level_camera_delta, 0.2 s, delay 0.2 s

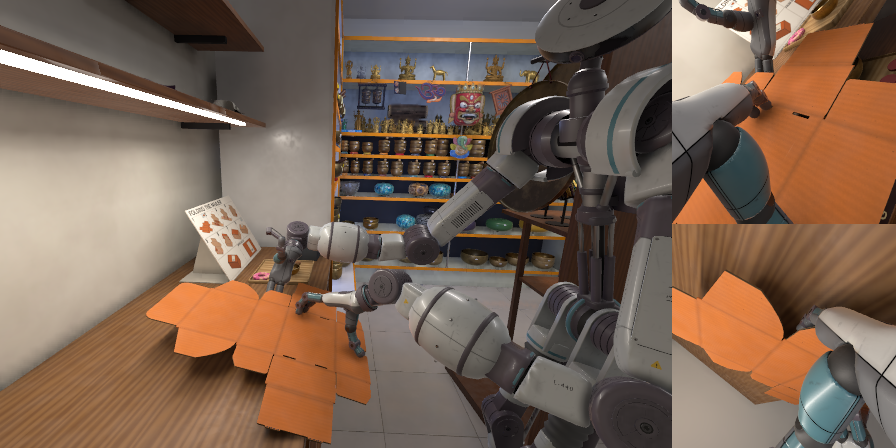R -172 353 877, 0 -23 -97, -18 96 -23, 119, tips 21 -44 130, 30 160 131, 6 159 132. L -10 485 784, -31 95 1, 77 26 -58, 119, tips 22 45 130, 30 -159 131, 6 -160 132. Base. Camera 1316, 1 22 98, 100 -3 0

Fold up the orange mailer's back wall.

R499503497498500500500t500500500i500500500m499505497 L500504501500501473500t500499500i500499500
